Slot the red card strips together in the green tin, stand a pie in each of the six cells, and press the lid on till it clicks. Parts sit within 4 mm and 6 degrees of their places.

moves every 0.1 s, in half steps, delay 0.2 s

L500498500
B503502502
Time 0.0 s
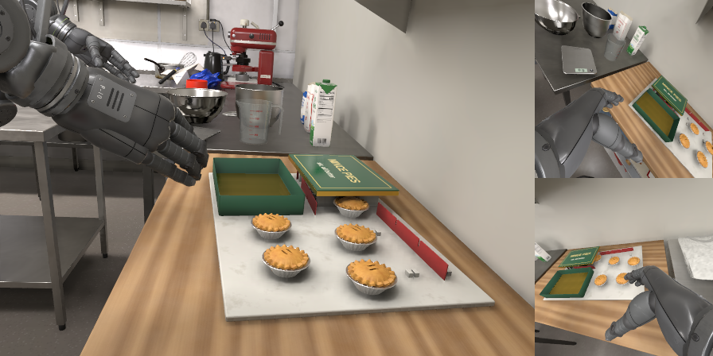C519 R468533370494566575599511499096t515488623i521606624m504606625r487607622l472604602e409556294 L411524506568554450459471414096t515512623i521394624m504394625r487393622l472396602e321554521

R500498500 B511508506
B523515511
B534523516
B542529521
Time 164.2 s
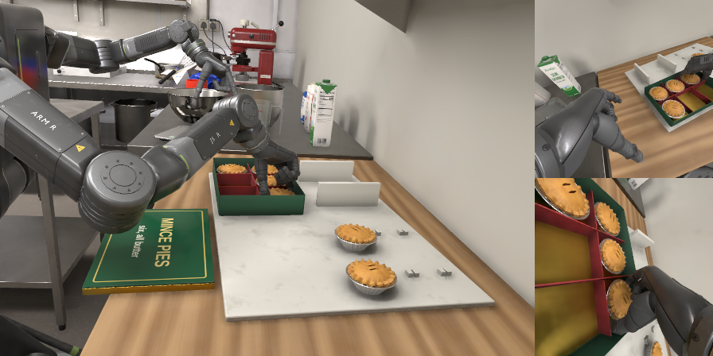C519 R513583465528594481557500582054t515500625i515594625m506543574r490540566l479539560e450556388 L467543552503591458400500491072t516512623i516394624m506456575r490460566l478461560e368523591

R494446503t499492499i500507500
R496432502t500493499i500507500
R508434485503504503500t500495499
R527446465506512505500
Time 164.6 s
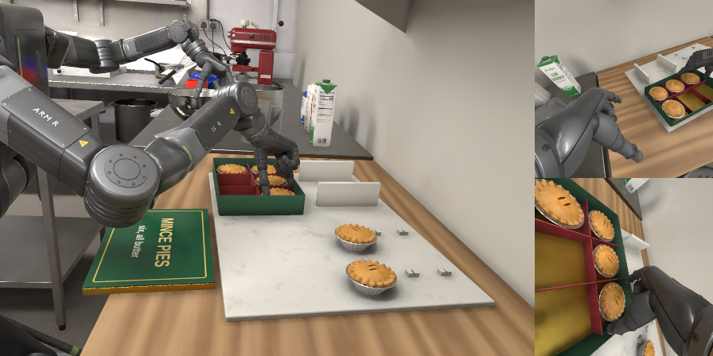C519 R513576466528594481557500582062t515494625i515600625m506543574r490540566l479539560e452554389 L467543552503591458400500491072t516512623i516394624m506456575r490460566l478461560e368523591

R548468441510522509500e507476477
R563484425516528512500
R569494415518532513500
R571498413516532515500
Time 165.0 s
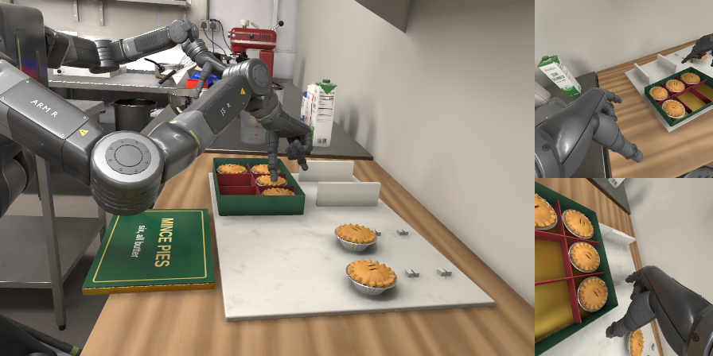C519 R518567460523596482564499577066t515491624i515602625m506543574r490540566l479539560e455549387 L466543552503591458400500491072t516512623i516394624m506456575r490460566l478461560e368523591

R571498413516532515500
R571498413516532512500
R567500420516530512500
R559504429515528511500
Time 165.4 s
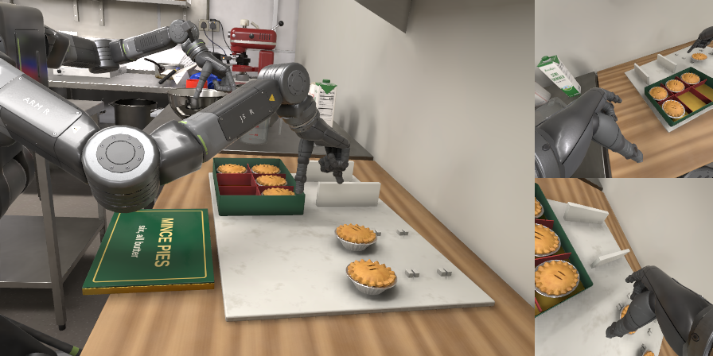C519 R534567440508599492582498558067t515491624i515602625m506543574r490540566l479539560e455546383 L467543552503591458400500491072t516512623i516394624m506456575r490460566l478461560e368523591

R545514444510520507500
R532526459503510503500
R521534471
R513534480
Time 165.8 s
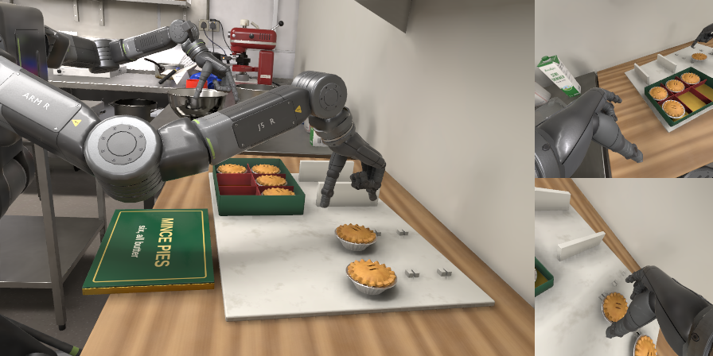C519 R545569427500600500590500543067t515491624i515602625m506543574r490540566l479539560e457542383 L467543552503591458400500491072t516512623i516394624m506456575r490460566l478461560e368523591

R506526487
R503510494
hold
hold
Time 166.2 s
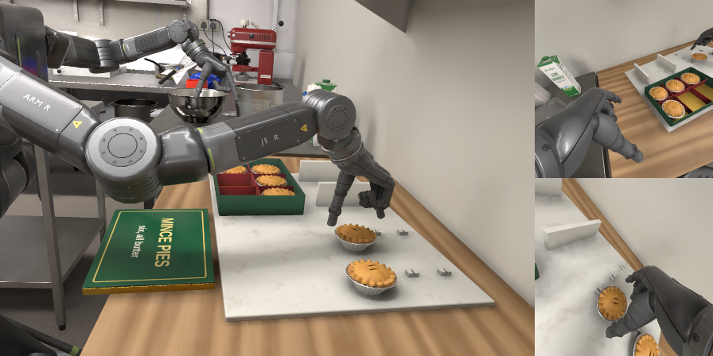C519 R548575423500600500590500543067t515491624i515602625m506543574r490540566l479539560e457543383 L467543552503591458400500491072t516512623i516394624m506456575r490460566l478461560e368523591

hold
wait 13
R499516499
R499534499
R497542500
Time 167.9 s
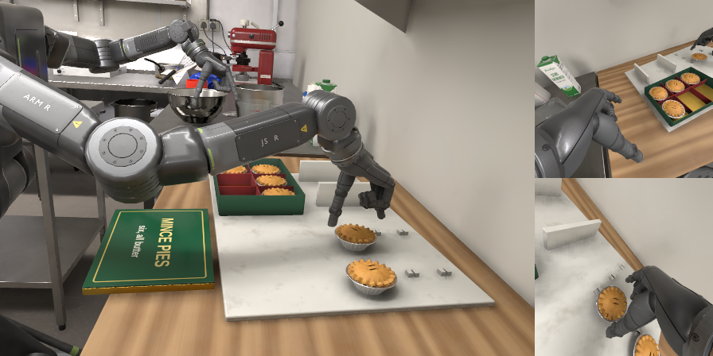C519 R548575423500600500590500543067t515491624i515602625m506543574r490540566l479539560e457543383 L467543552503591458400500491072t516512623i516394624m506456575r490460566l478461560e368523591

R500534500
R499520499
R499506499
hold
